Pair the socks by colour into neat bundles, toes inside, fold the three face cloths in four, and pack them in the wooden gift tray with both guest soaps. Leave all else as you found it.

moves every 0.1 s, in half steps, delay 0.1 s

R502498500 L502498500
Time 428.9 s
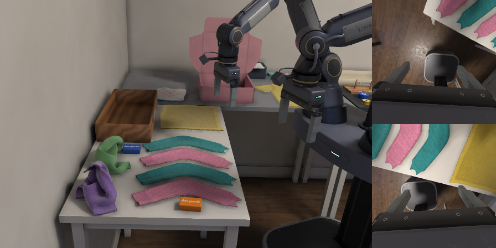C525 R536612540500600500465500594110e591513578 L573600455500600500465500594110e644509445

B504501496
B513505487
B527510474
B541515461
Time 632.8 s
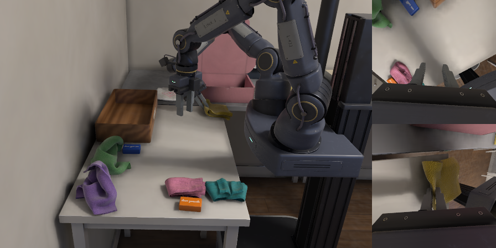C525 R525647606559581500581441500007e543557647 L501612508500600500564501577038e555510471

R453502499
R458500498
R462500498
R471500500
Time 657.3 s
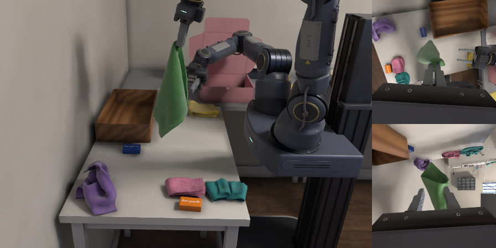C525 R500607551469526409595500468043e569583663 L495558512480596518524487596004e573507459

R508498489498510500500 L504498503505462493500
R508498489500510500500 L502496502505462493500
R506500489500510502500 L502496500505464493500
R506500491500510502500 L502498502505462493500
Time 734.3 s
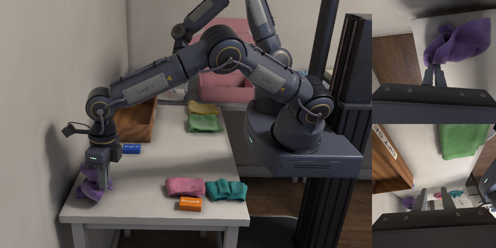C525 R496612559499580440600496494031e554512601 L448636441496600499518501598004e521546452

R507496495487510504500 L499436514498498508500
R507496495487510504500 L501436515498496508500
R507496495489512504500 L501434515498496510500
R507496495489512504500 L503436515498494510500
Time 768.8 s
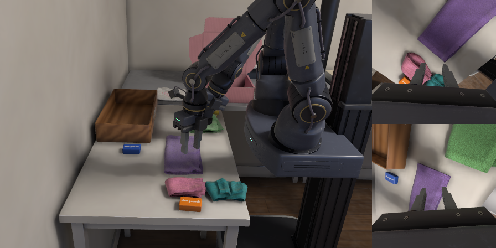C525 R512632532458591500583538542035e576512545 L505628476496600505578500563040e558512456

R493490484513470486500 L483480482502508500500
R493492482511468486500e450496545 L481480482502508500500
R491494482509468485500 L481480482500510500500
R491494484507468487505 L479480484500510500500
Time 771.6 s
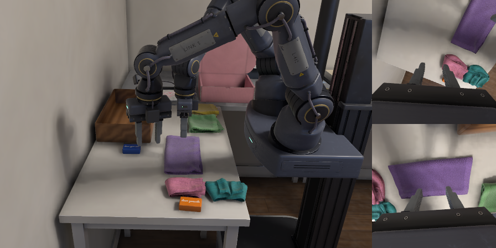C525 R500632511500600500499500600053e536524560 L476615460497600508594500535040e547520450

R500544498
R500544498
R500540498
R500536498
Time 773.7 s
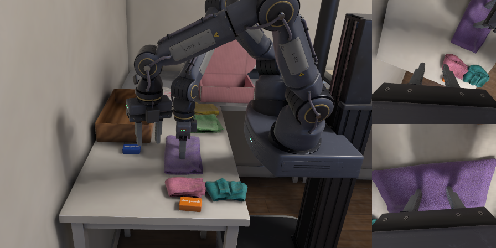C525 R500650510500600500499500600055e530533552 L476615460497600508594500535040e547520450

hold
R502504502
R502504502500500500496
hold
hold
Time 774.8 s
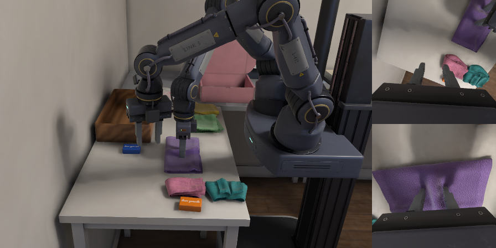C525 R500651510500600500499500600040e530533552 L476615460497600508594500535040e547520450

hold
hold
hold
R504506503500500500495
R504504503
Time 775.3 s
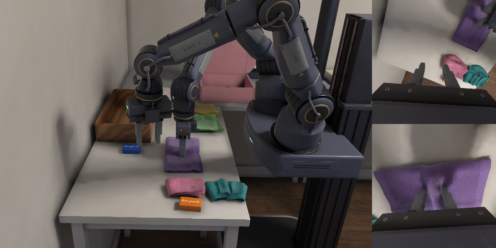C525 R500651509500600500499500600035e530533552 L476615460497600508594500535040e547520450

hold
hold
R504506503500500500495
hold
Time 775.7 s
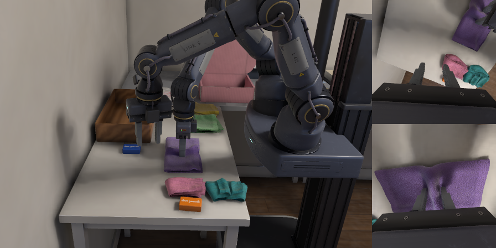C525 R500651509500600500499500600026e530533552 L476615460497600508594500535040e547520450

R504504503
hold
R504504503500500500494
hold
hold
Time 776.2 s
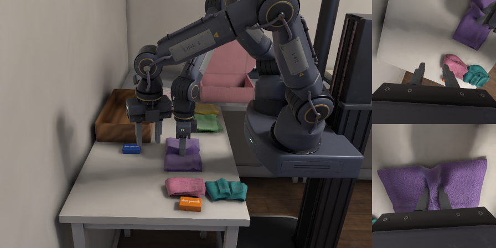C525 R500651509499600500499500600021e530533552 L476615460497600508594500535040e547520450

hold
R502504502500500500495
hold
R502506502
hold
R502504502500500500494
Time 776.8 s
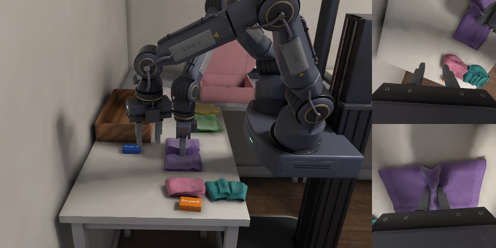C525 R500651509499600500499500600017e530533552 L476615460497600508594500535040e547520450

hold
hold
hold
R504504503500500500494
R504504503500500500494
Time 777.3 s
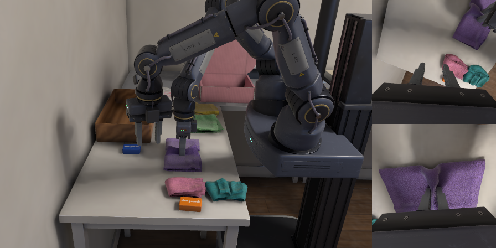C525 R500651509499600500499500600010e530533552 L476615460497600508594500535040e547520450

R502504502500500500495
R502504502500500500495
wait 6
R502498502
R502490502
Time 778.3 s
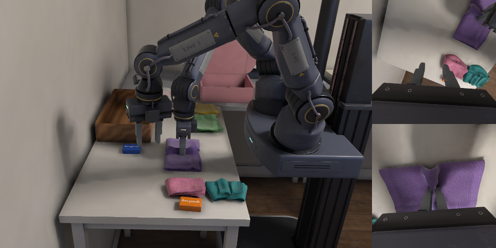C525 R500650509499600500499500600009e530533552 L476615460497600508594500535040e547520450

R504474503
R504458503502500498500
R502444502
R500436502500502498500
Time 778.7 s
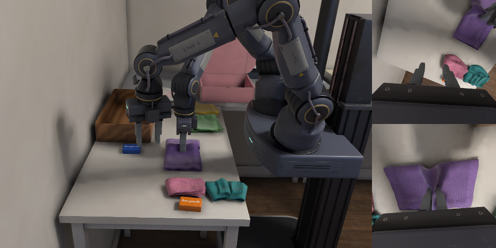C525 R500646510500600500499500600009e532530554 L475615460497600508594500535040e547520450

R498434502
R496436501
R488436500498500500500
R480440500496500501500
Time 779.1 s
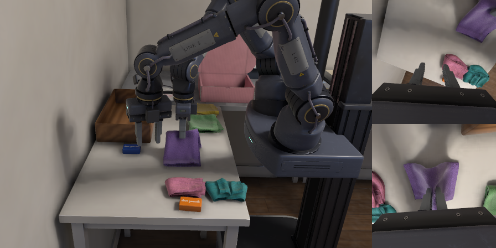C525 R499633510500600500500500600009e536525559 L476615460497600508594500535040e547520450

R467442502494500501500
R463450501492500500500
R453460499488502500500
R447470500486502499500
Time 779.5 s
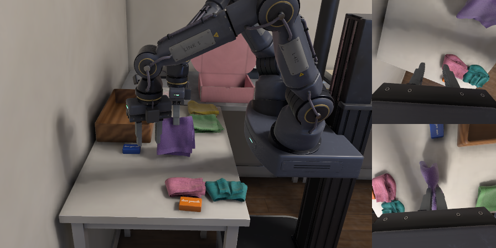C525 R493621509500600496499504600009e536522563 L476615460497600508594500535040e547520450

R441482500485500501500
R439490500485500501500
R436492502484500501500
R436494502484500501500
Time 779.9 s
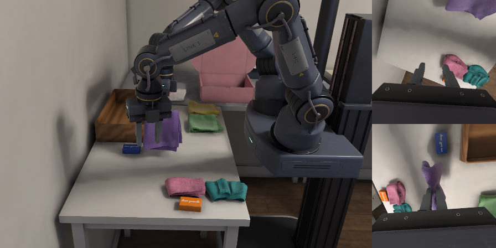C525 R481617509500599487500513599009e532526567 L476615460497600508594500535040e547520450

R436494502484500501500
R438496502482500500500
R436496503480500500500
R438498506480500500500
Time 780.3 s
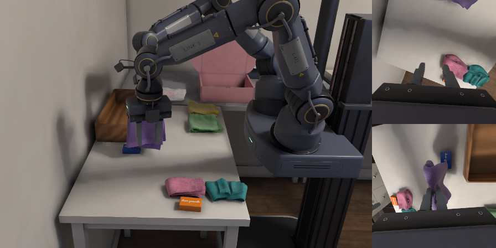C525 R467616509501597476500524597009e524532570 L476615460497600508594500535040e547520450

R437502508479502502500
R441504509479502502500
R447504512482500500500
R455504511482500500500
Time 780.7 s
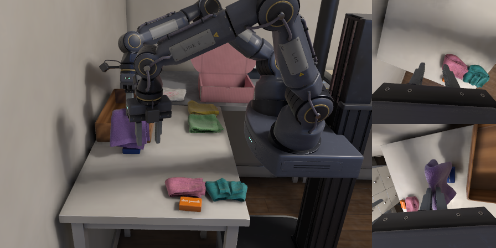C525 R454616510500593463500537593009e517541574 L476615460497600508594500535040e547520450

R468504508485500501500
R481502504
R493500503496500501500
hold
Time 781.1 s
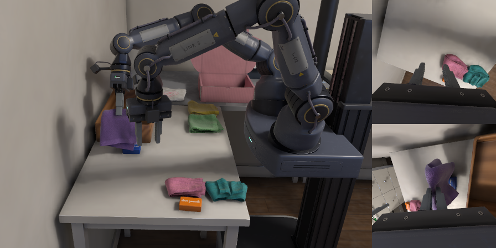C525 R446617512500589454500546589009e513548576 L475615460497600508594500535040e547520450

R502498502
hold
R502498500498500500500
hold
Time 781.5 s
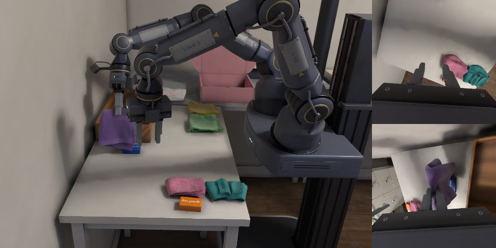C525 R446617512500589454500546589009e513548576 L476615460497600508594500535040e547520450

hold
R503498505498500502500
R502500509496500501500
R503500517492500500500
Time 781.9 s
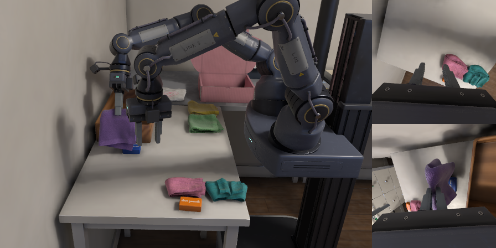C525 R446617512500588453500547588009e513548577 L476615460497600508594500535040e547520450

R501502525490500500500
R502504533488500500500
R503510535488500500500
R503514537488500500500
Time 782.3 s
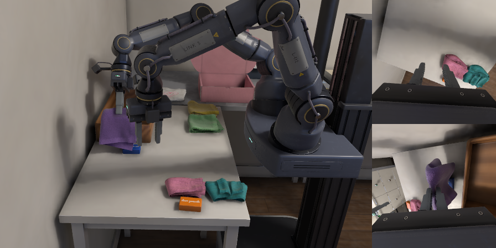C525 R446618517500586448500552586009e513548582 L476615460497600508594500535040e547520450

R501514535490500500500
R501516535492500500500
R503520533494500501500
R504520531494500501500
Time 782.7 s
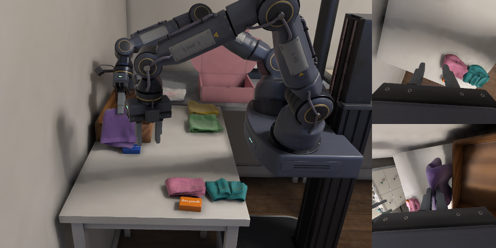C525 R446622524500582443500557582009e513549590 L476615460497600508594500535040e547520450

R501518535
R501516537
R502514539
R502512539
